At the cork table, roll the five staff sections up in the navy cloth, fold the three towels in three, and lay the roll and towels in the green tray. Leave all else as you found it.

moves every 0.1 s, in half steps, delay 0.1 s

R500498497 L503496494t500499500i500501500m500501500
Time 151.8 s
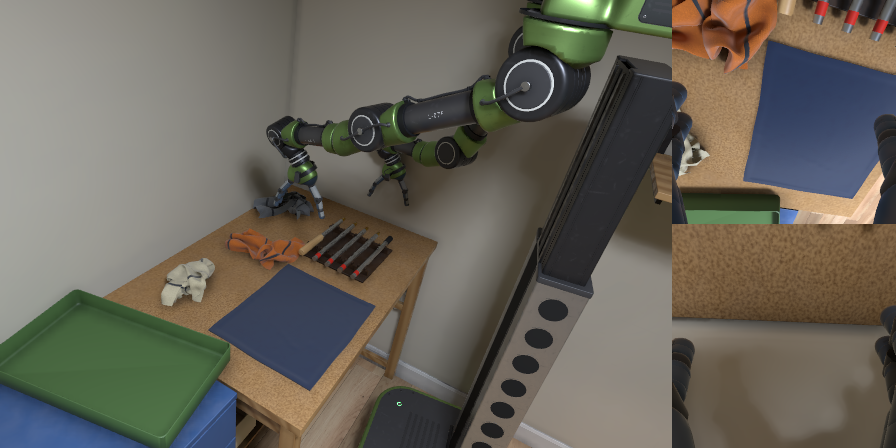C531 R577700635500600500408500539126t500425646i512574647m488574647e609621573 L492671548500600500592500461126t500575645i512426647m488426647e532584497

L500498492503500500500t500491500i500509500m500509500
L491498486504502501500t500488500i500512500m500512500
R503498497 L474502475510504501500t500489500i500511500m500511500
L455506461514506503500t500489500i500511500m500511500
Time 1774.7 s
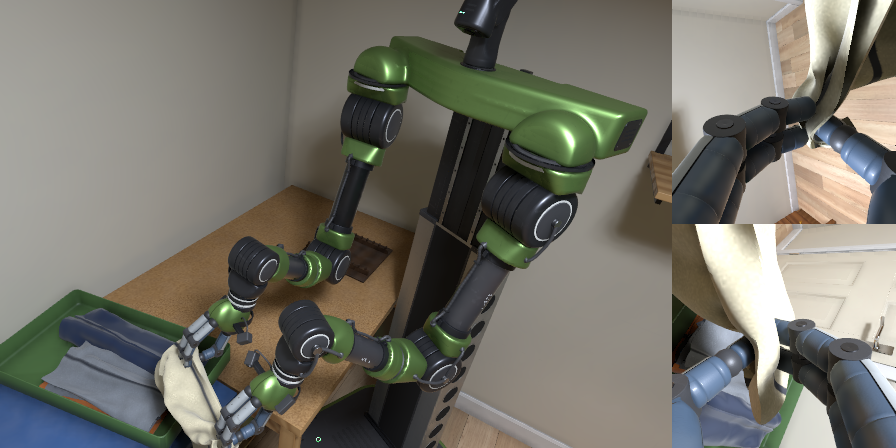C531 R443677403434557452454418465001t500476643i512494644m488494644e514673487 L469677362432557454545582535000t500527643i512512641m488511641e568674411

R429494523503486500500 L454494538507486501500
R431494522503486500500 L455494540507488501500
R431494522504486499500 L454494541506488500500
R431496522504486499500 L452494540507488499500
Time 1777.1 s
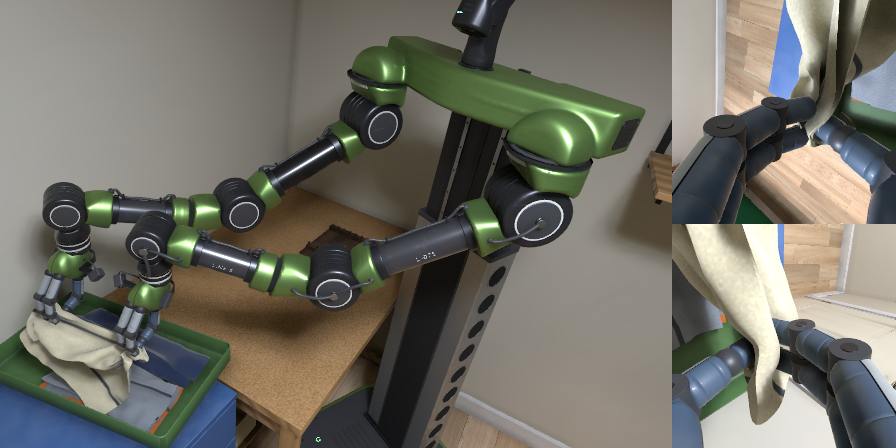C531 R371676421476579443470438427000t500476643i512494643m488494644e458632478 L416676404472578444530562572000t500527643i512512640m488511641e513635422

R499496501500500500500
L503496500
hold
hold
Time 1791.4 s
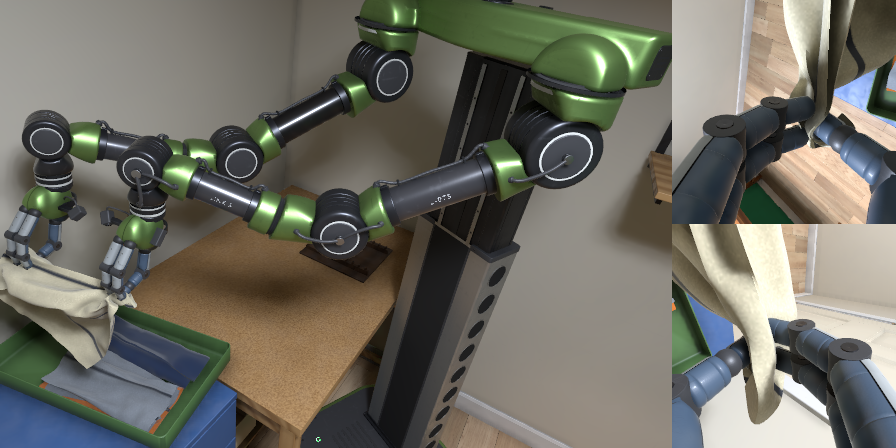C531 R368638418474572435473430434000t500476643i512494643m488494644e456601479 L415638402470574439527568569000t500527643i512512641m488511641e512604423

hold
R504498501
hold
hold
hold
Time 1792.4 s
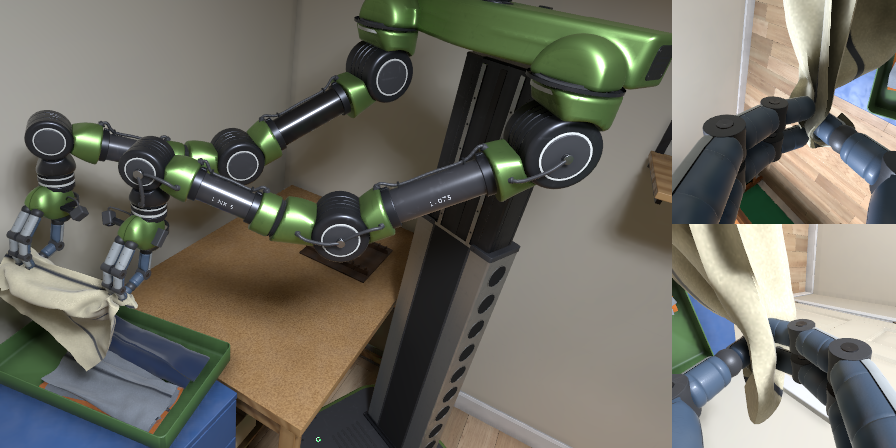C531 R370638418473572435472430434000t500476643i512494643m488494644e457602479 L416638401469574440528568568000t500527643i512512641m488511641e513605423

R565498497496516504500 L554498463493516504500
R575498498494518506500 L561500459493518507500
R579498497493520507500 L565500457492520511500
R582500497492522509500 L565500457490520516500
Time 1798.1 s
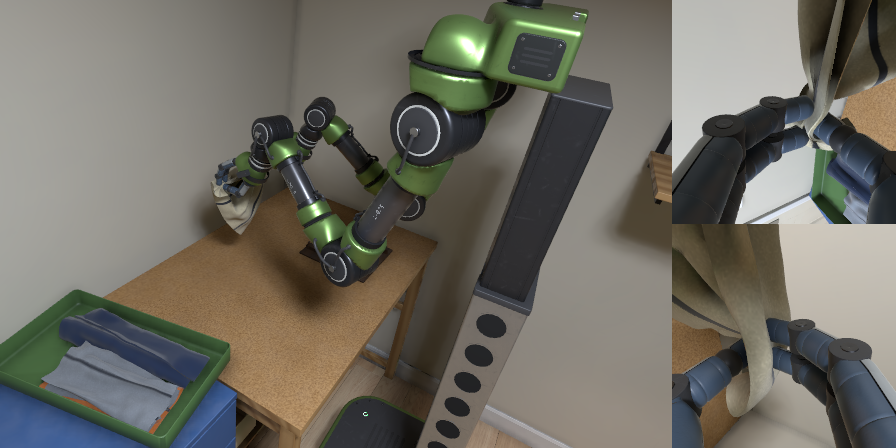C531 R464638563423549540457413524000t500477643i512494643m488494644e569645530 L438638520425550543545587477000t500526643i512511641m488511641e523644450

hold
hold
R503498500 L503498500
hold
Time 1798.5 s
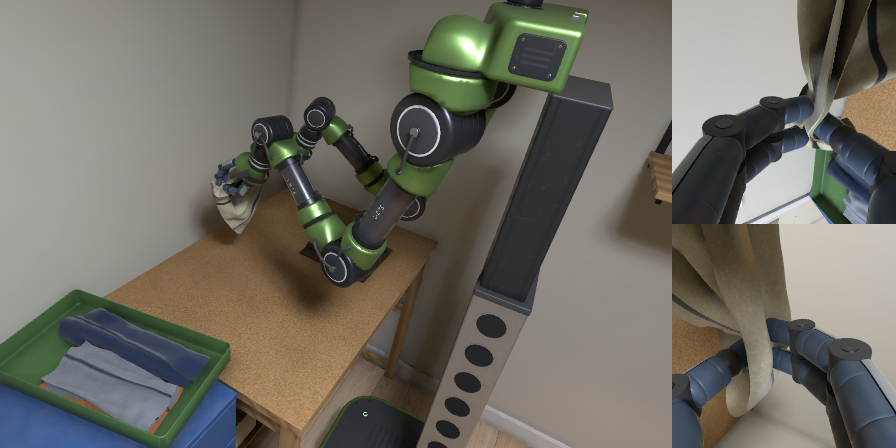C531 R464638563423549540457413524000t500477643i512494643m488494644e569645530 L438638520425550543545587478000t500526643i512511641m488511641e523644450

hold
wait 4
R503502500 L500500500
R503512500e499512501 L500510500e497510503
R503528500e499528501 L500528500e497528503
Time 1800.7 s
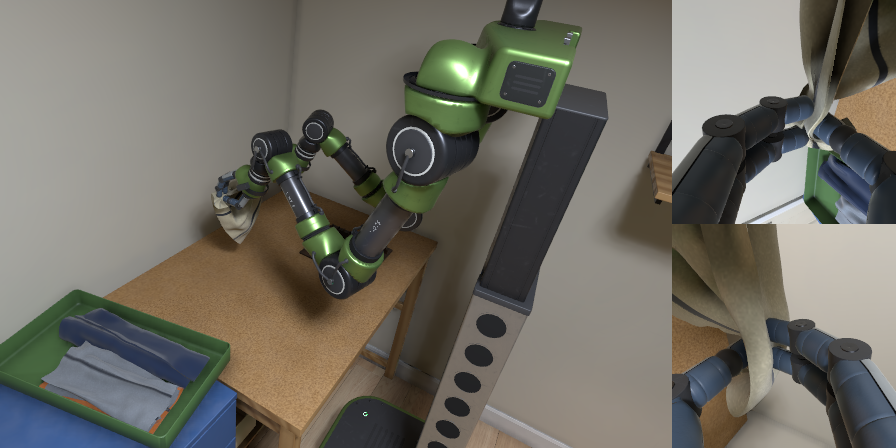C531 R464647563423549540457413524000t500477643i512494643m488494644e569653530 L438647520425550543545587478000t500526643i512511641m488511641e523653450

R473504521496500493500 L469506523496502493500
R465508530497502492500 L459508530494502492500
R461514531496502490500 L455514534494502492500
R461518531496502490500 L455518534491502492500
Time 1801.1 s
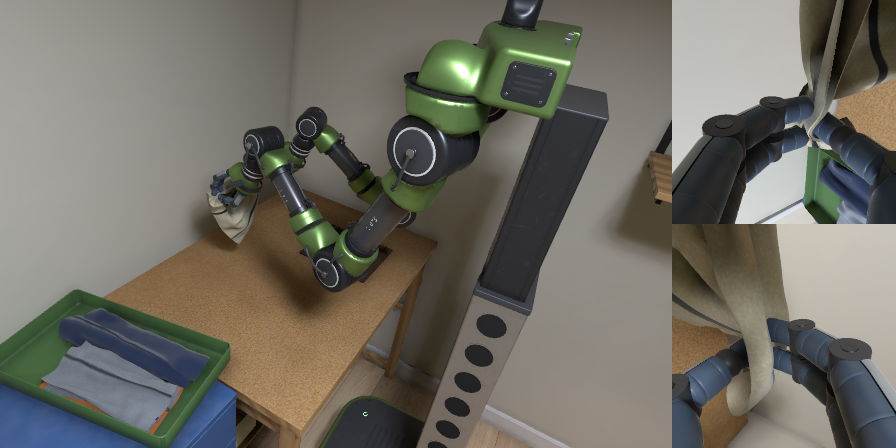C531 R459648566424552540455415526000t500477643i512494643m488494644e564651532 L433648523427553542547585476000t500526643i512511641m488511641e518650454

R462520530494502489500 L456520533493502490500
R468522527496502487500t500516495 L461522528493502490500
R470526524496502487500 L463524526493502490500
R473528521496502487500 L468528521493502490500
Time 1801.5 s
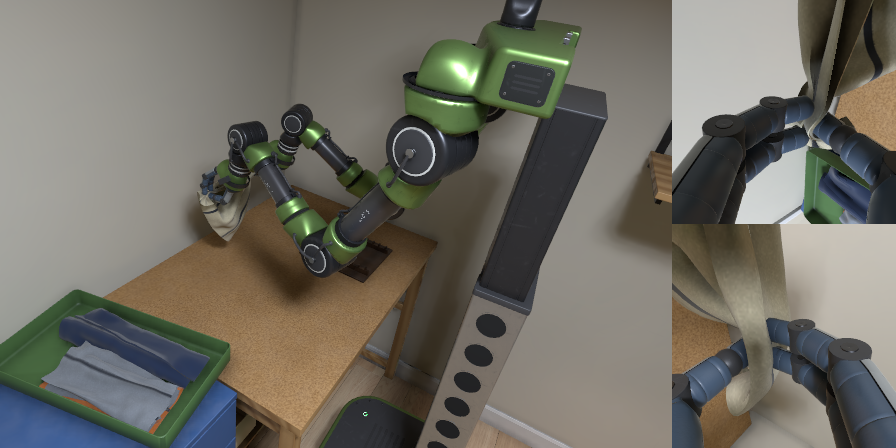C531 R452652571429558539450419529000t500477643i512494643m488494644e556648535 L426652529430559540552581472000t500526643i512511641m488511641e511645460

R475530520494502489500t500516494 L472530520493502490500
R477536517494502489500 L476536516494502492500
R479542516496500490500 L477540514494500492500
R482548513496500490500 L480548511494500492500
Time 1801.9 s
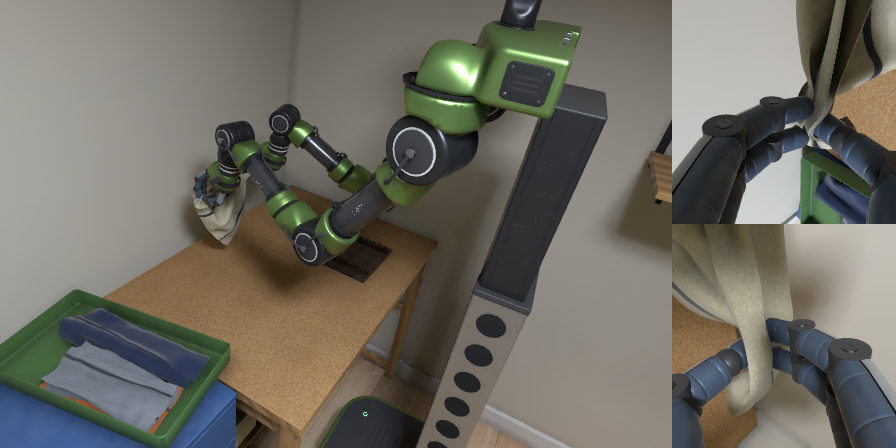C531 R448657575434564538444424532000t500477643i512494643m488494644e551644538 L420657533434565539556576468000t500526643i512511641m488511641e506641463

R483552511496500490500 L483552511494500492500
R489556509493500490500 L486556509494500492500
R492554506494500492500 L492556506494500492500
R499554501494500492500 L497552500494500492500
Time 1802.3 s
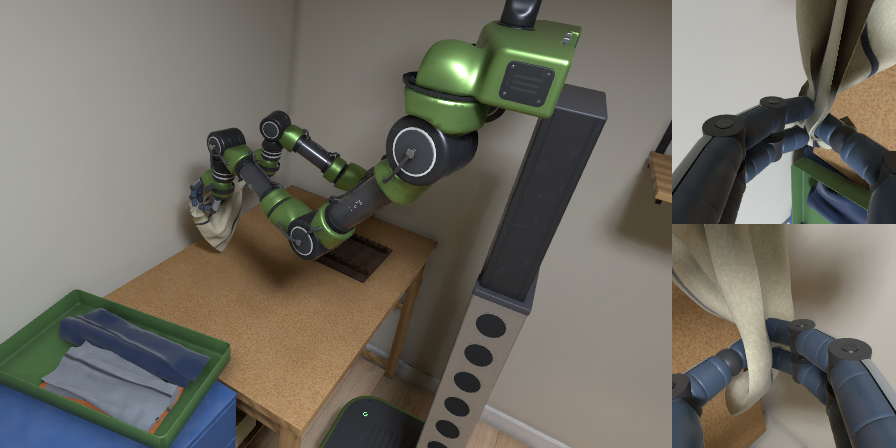C531 R444666577438569536440428535000t500477643i512494643m488494644e548642539 L417667535437569536560572466000t500526643i512511641m488511641e504639465

R506552497496500490500 L507550496494502492500
R517550491496500490500 L516550490494502492500
R524548487496500493500 L521548484494500492500
R530548481496500493500 L527548481494500492500
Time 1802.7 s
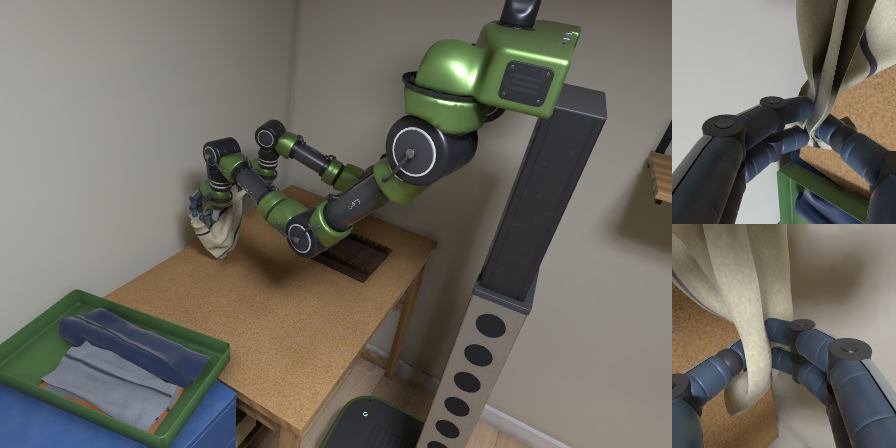C531 R444676577442574534436432537000t500477643i512494643m488494644e547642540 L417676535441573534563568463000t500526643i512511641m488512641e503638466

R532548479496500493500 L531546480497500492500
R534546480494500492500 L532546479497500492500
R534546480494498492500 L534546477496500493500
R532544479496498490500 L532544479494500492500
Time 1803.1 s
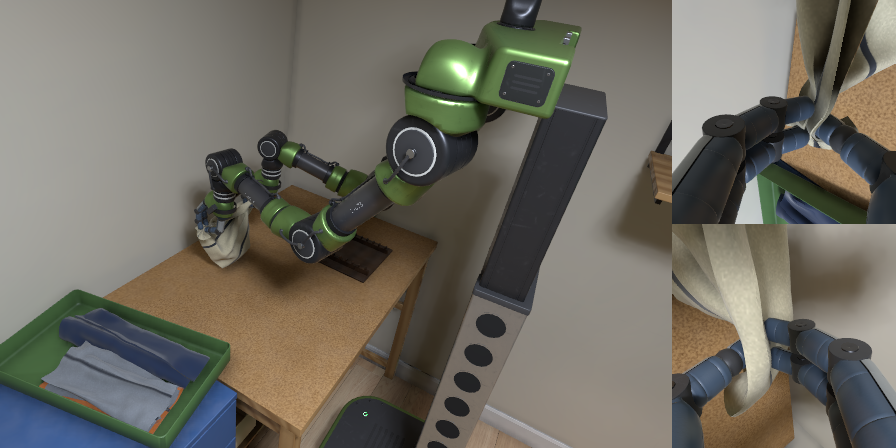C531 R450685573445578531433437539000t500477643i512494643m488494643e551645538 L423685531445578532567563461000t500526643i512511641m488512640e506642463

R532542479497500492500 L532542479494500492500
R535542479497500492500 L532540479494500492500
R535540479494500492500 L534540477494500492500
R535538479494500492500 L535540476494500492500
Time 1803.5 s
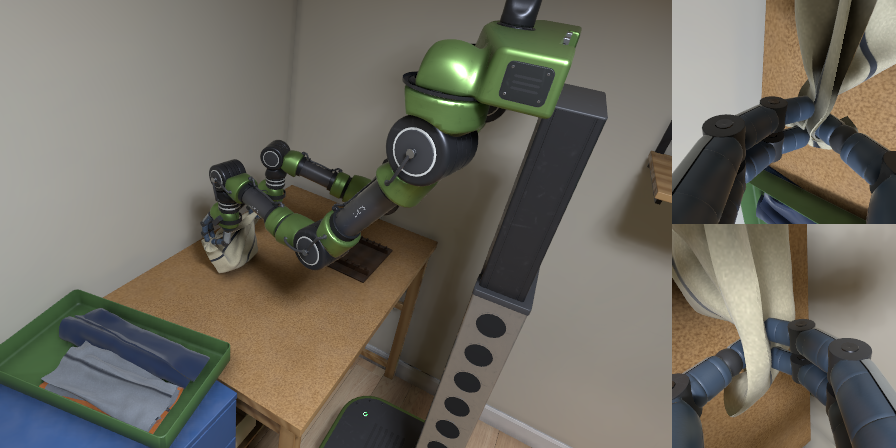C531 R455692570449581530430441540000t500477643i512494643m488494643e554646537 L427692528449581530570559460000t500526643i512511641m488512640e508643461

R537538477494500492500 L535538476494500492500
R537538477496500490500 L535538476494502492500
R538538476496500490500 L538538476494502492500
R538538476496500490500 L538538476494500492500
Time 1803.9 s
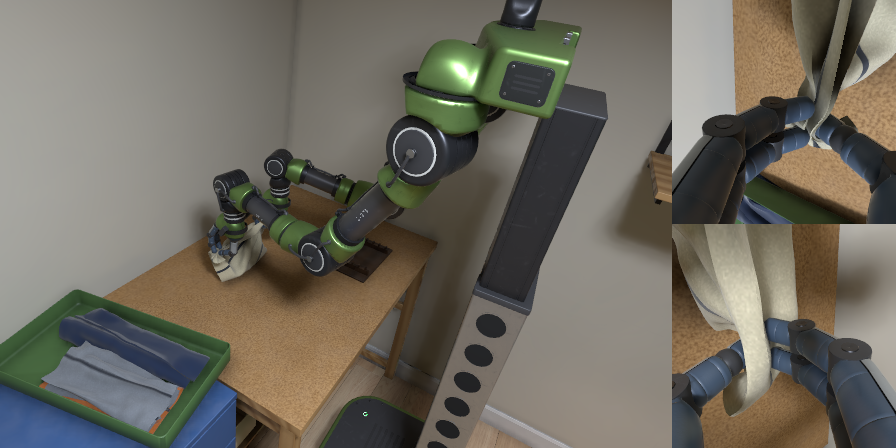C531 R460699566453584527428446542000t500477643i512494643m488493643e557648536 L433699525453584527573554458000t500526643i512511641m488512640e511646459

R538538476494500492500 L538538476496500490500
R537538477494500492500 L537538474496500490500
R537538477494498489500 L535538476494500489500
R537538477493498487500 L535538476493500487500
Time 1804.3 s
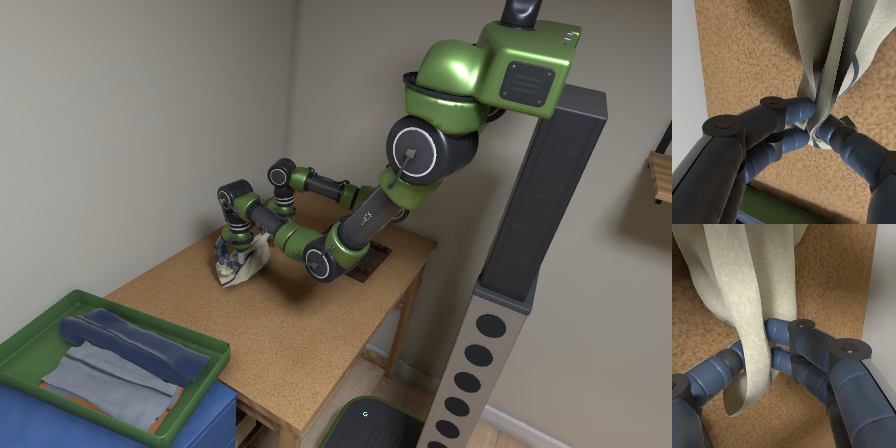C531 R467706562457587525425451544000t500477643i512494643m488493643e561650534 L439706521458587525576549457000t500526643i512511641m488512640e514648456

R537538477491500486500 L534538477491500486500
R537540477491500486500 L535538476491502486500
R537538477491500486500 L537538477491502486500
R538538476493500484500 L538536476491500486500
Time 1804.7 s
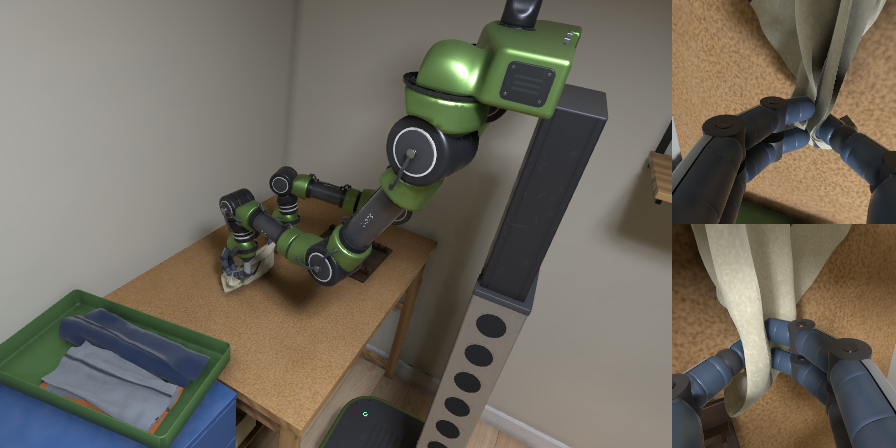C531 R473713558465591520421460546000t500477643i512494643m488493643e563651533 L446713516465592520579540454000t500526643i512511641m488512640e516649455

R538534476491500486500 L538534476491500486500
R539532474493498487500 L539534474493500487500
R539532474493498487500 L539532474493502487500
R538528476494500489500 L538528476493500490500
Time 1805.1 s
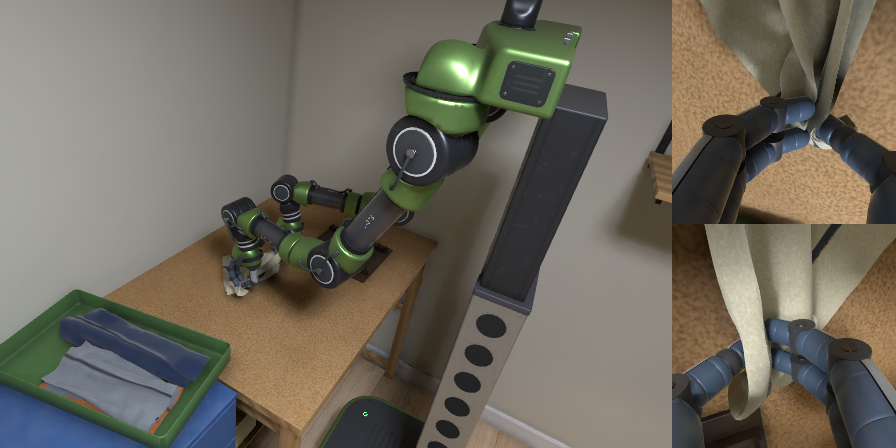C531 R479719554472595516418468548000t500477643i512494643m488493643e564652533 L452720512473595516582532453000t500526643i512511641m488512640e517650454

R535524479494500489500 L534522477493500490500
R528518483 L527516481494500492500
R520510489497500494500 L518512487
R511504494 L510506493
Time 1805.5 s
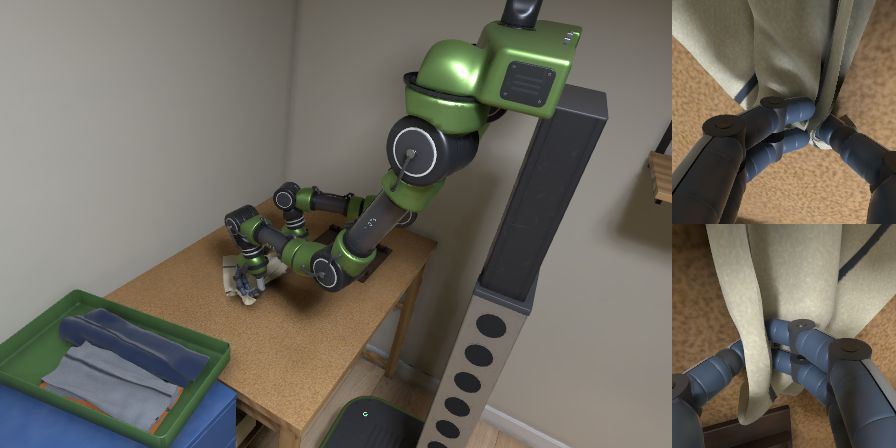C531 R484723551477597513416474548000t500477643i512494643m488493643e566652532 L457723509478597513584526452000t500527643i512511641m488512640e518650453

hold
R504500499
hold
hold
R504496499m500490494 L503496497i500505497
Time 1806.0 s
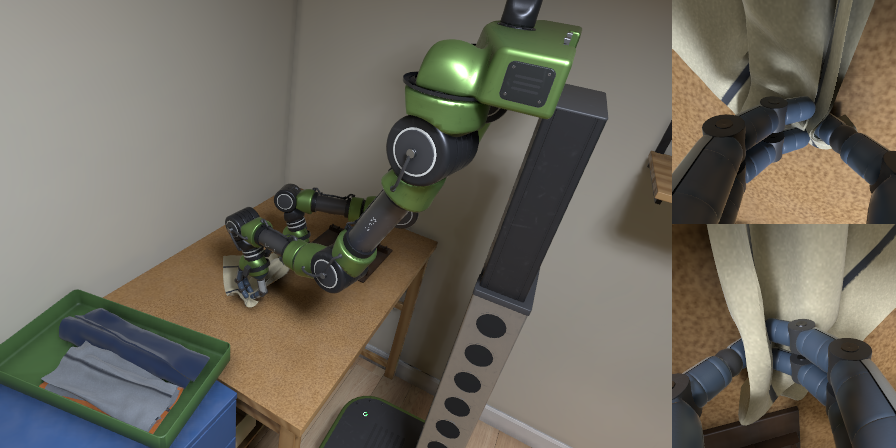C531 R486724550479597512416475549000t500477643i512494643m488493643e566652532 L458724508479597512584525452000t500527643i512511641m488512640e518651452

R504494499t500511497i500499498m500499498 L506494497501500501500t500493498i500496500m500495501
R506494497501498501500t500501500i500519502m500520503 L506492497503500503500t500499501i500476505m500476506
R506492497501498504500t500493502i500528503m500530504 L506490497t500505502i500464506m500464506
R507492496t500489503i500533503m500534503 L506490497501502504500i500470504
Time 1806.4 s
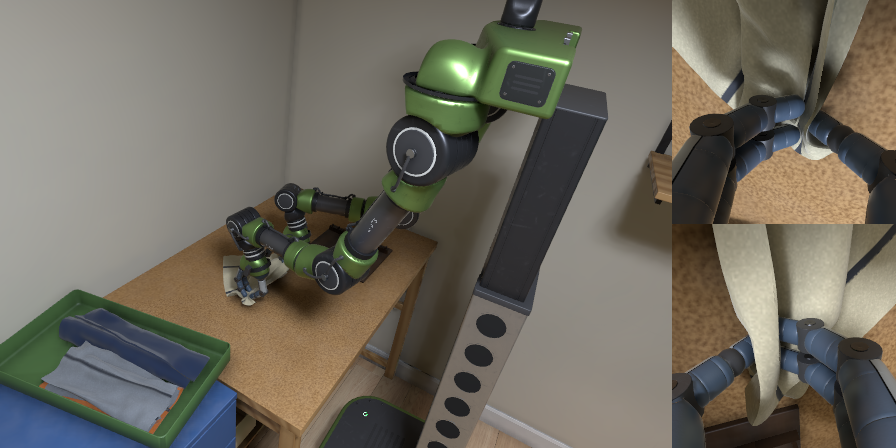C531 R486724550478597513416475548007t500479643i512503644m488503644e567653532 L459724508478597513584526452009t500525643i512499644m488499644e519651452

R507492496501500504500t500491502i500523501m500523501 L506492497501502504500i500477502m500477502
R506492497503500503500i500512500m500512500 L507494496
R506492497503500503500t500499500m500504500 L506492497503500503500i500493500m500493500
R504492496503500503500i500501500 L506492497503500503500
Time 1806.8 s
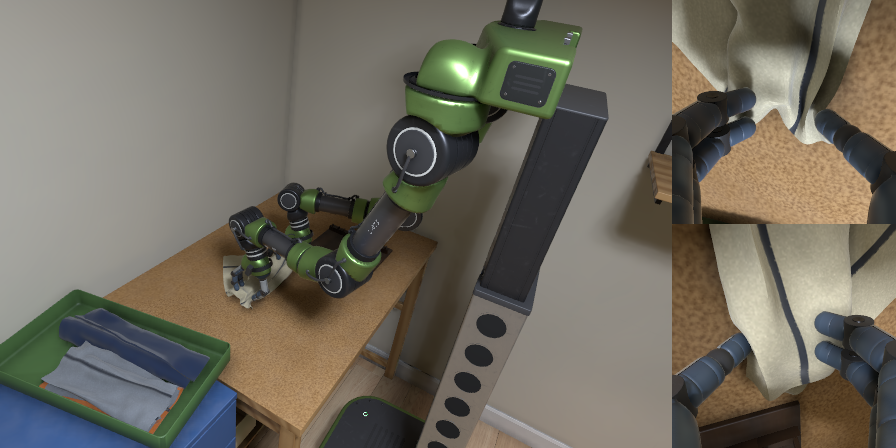C531 R487722549476596514417472548045t500468646i512530647m488530647e570654531 L460722507476596514583528452043t500531645i512471647m488471647e522652450

R506492494501500504500 L506492497501500504500
R504492496501500504500 L506492497501500504500
R506492497501500504500 L507492496
R506492497 L504492496503500503500
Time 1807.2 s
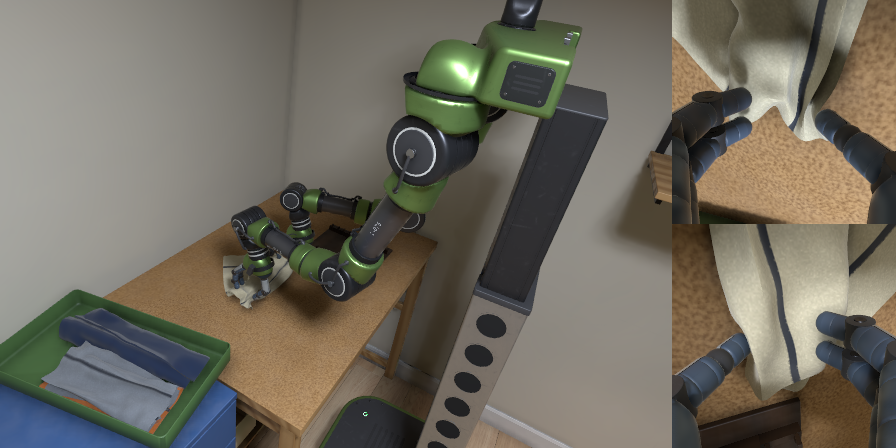C531 R487721549474595515417470548045t500468646i512530647m488530647e571654530 L460721507474595515582530452044t500531645i512469647m488470647e523653449

R507494496503500503500 L504492496503500503500
R507496496503500503500 L504496496501500504500
L506496497501500504500
L506498497
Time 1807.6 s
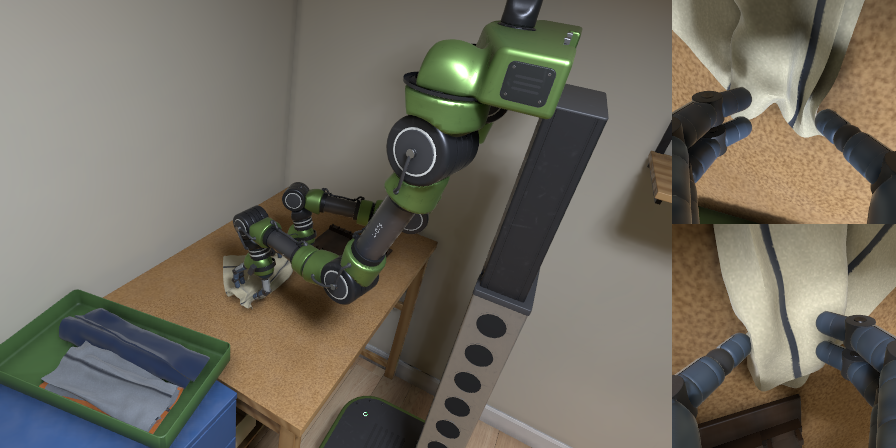C531 R488720548472595516418468547045t500468646i512530647m488530647e573655530 L461720506472595516582532452044t500531645i512469647m488470647e524654447

hold
R501498499
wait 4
R503500503 L503500503
hold
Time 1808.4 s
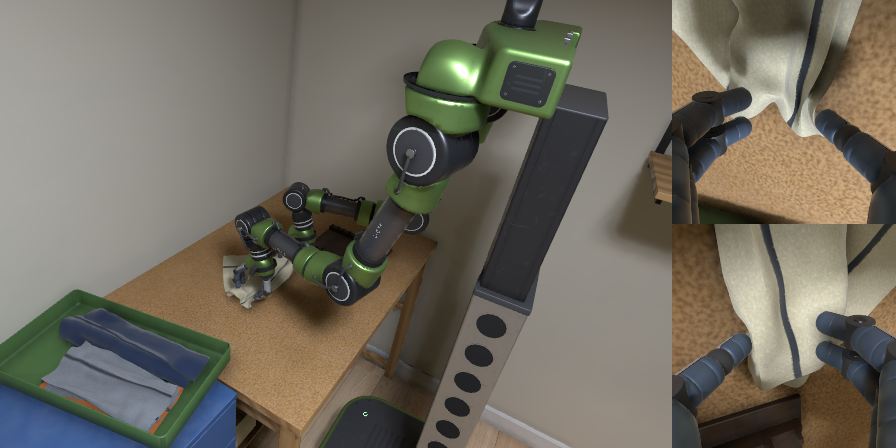C531 R488720548472595516418468547045t500468646i512530647m488530647e574655529 L461720506472594516582533452044t500531645i512469647m488470647e525654447

hold
hold
hold
R501494499 L501494499
R501482499e500484500 L501482499e499484501
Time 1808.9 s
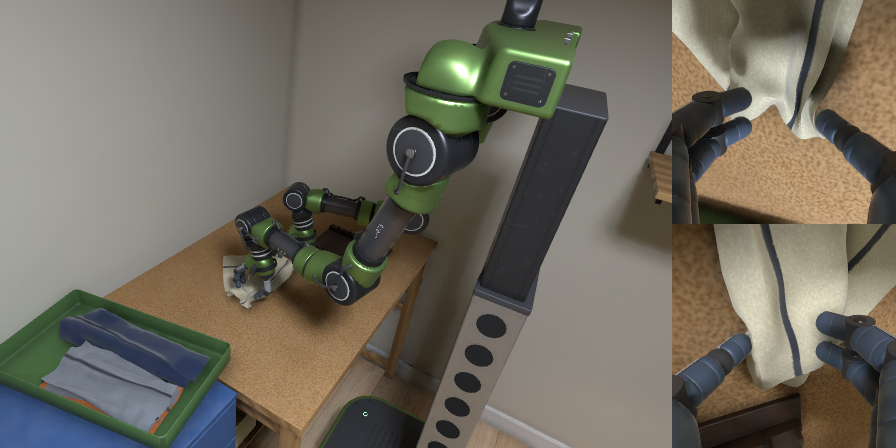C531 R488720549472595516418468547045t500468646i512530647m488530647e574655530 L461720507472594516582533452044t500531645i512469647m488470647e525654447

R501468499e500468500 L501468499e499468501
R501460499e500460500 L501460499e497458503
R503468500e500466500 L501468499e497466503
hold
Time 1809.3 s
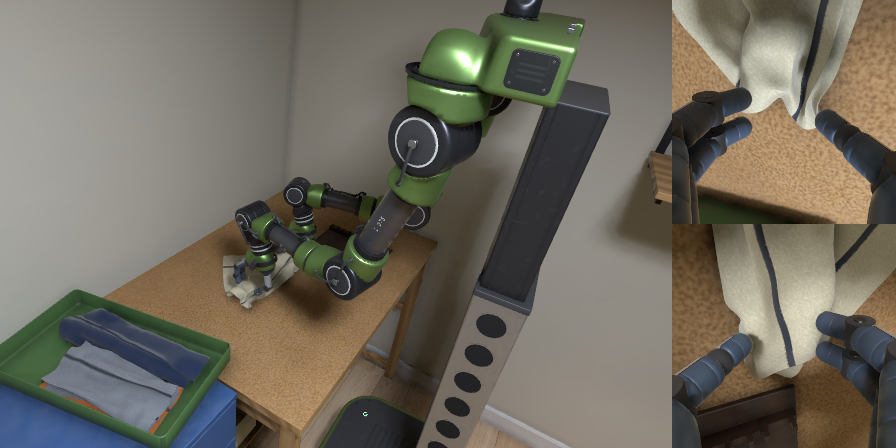C531 R488715549472595516418468547045t500468646i512530647m488530647e574651529 L461715507472594516582533452044t500531645i512469647m488470647e525650447

hold
hold
R504500501t500503500i500497500m500497500 L501500499t500497500i500503500m500503500
R507500504i500498500 L503504497t500496500i500505500m500505500
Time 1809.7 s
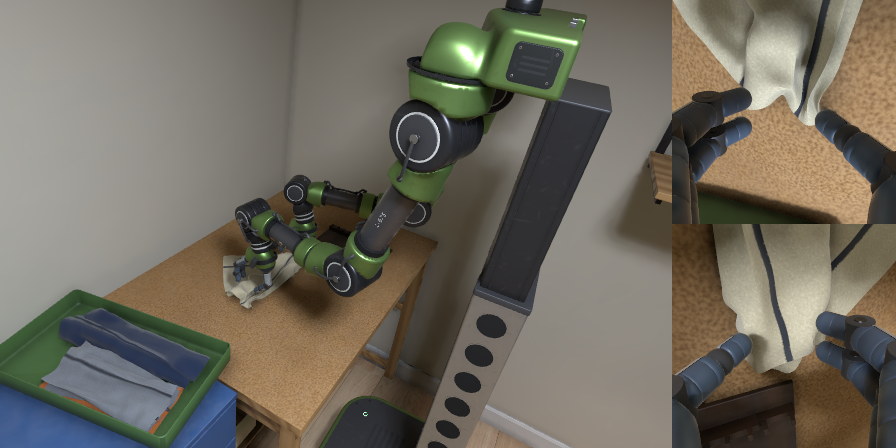C531 R489714549472595516418468547044t500469646i512530647m488530647e574649530 L461714507472594516582533452044t500530645i512470647m488470647e525648447

R517504511t500511497i500492498m500492498 L504508496500500497500t500496500m500505500
R523506517500500503500t500503500i500498500m500498500 L506514494499498496500t500496500i500505500m500505500
R530508521t500510498i500492499m500492499 L506516494i500502500m500502500
R530508521t500497501i500501501m500501501 L506518494497500497500t500490497i500508498m500508498
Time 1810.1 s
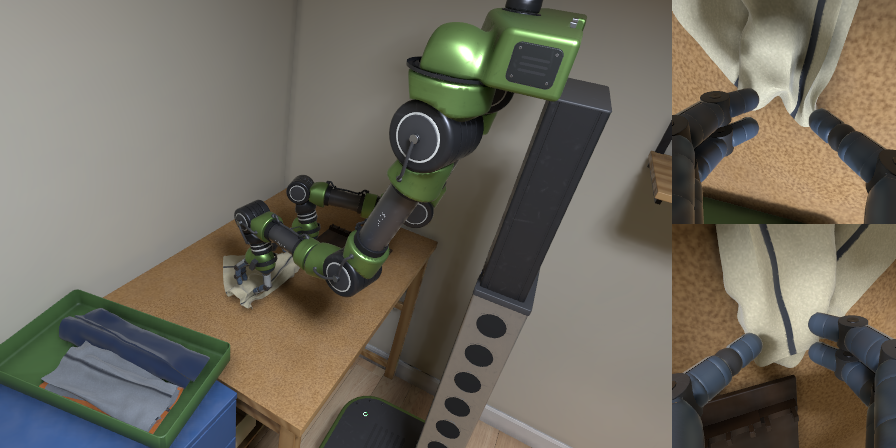C531 R491715551472595516418467547032t500476645i512525646m488525646e576649530 L461716506473595516582531453034t500526645i512475647m488475647e525648447

R524506518 L506514494497500497500t500498500i500502500m500503500
R517504511 L504510496t500491498i500508498m500508498
Lt500504502i500498501m500498501
R504498501 Lm500497501
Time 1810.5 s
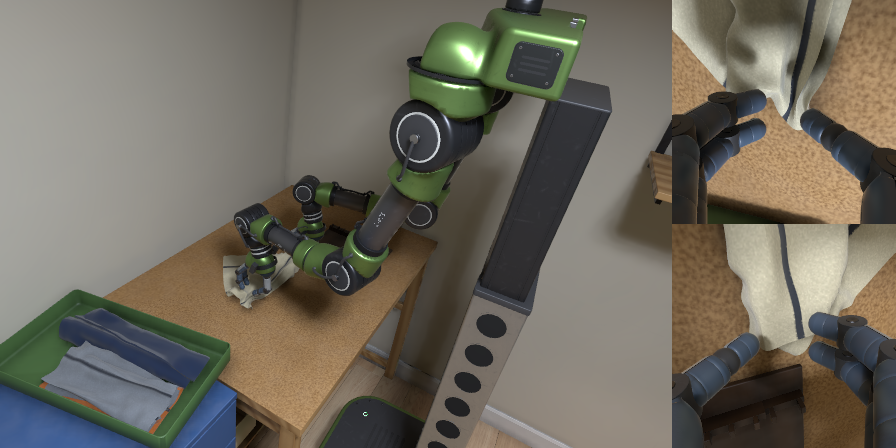C531 R495716554471594516418467547035t500473645i512526646m488525647e579650530 L462719505474596514583529452021t500519644i512481645m488481645e524648447

R503498500
Lt500502500
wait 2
R501502499i500499500m500499500 L501500499501500499500t500499500i500501500m500501500
R501504499499502499500t500506499i500495499m500495499 L501504499500500497500
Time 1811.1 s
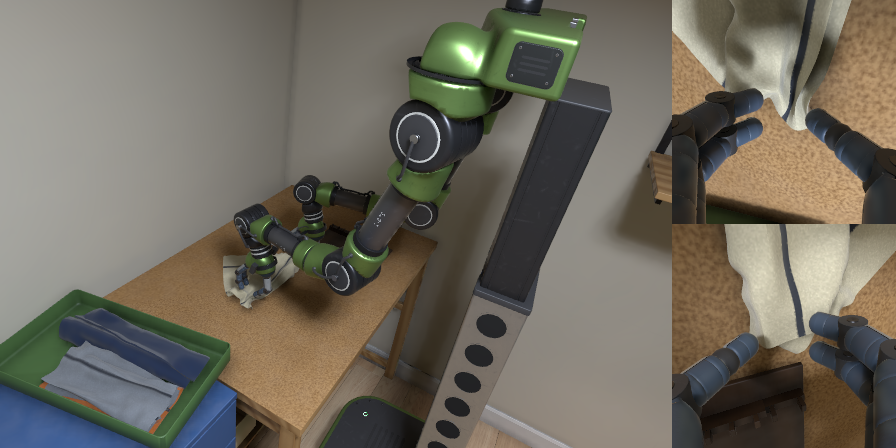C531 R495716554471594516418467547035t500473645i512526647m488525647e580650530 L462719505475596515583529452029t500524645i512477647m488478647e524648447

R501510499499502496500t500503500i500497500m500497500 L501510499499500496500
R503514500497500494500t500505499i500496499m500496499 L503514500496500493500
R504520499496500493500t500513496i500490497m500489497 L503518500494500492500
R506524497496500493500t500502500i500498500m500498500 L503522500493500490500m500499500
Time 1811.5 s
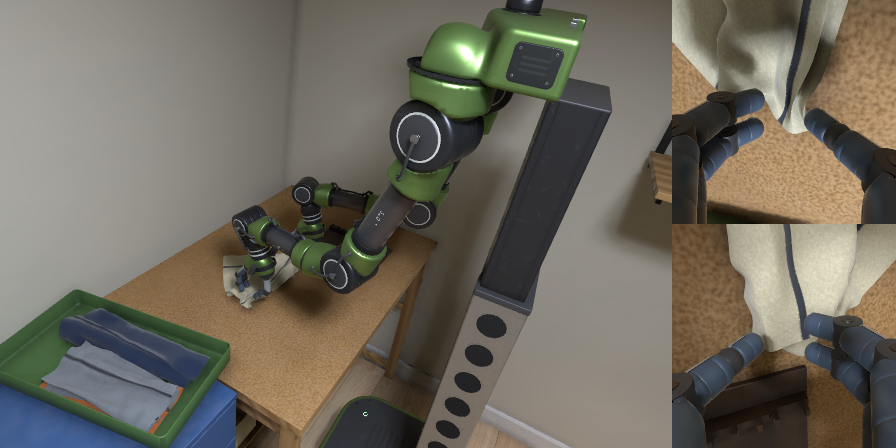C531 R495718554473595515418469548026t500478644i512522646m488521646e578650530 L462721505477597513584526452028t500523645i512478646m488479647e523647448

R506526497494500492500t500496502i500502501m500503501 L503524500494500489500
R504526499494500492500 L503524500494500489500
R504524499496500493500i500503501 L503522500494500489500
R504522499496500493500 L504520499494500492500
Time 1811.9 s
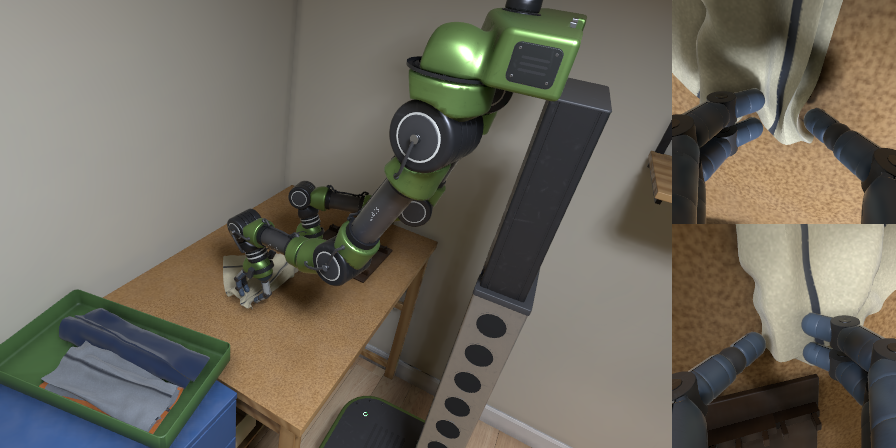C531 R496723554478597512416475549026t500477645i512521646m488521646e575649531 L463725505484598510585519451028t500523645i512478646m488478647e519645452

R504516499497500494500 L503514500496500493500
R503510500 L503510500
L501504499
hold
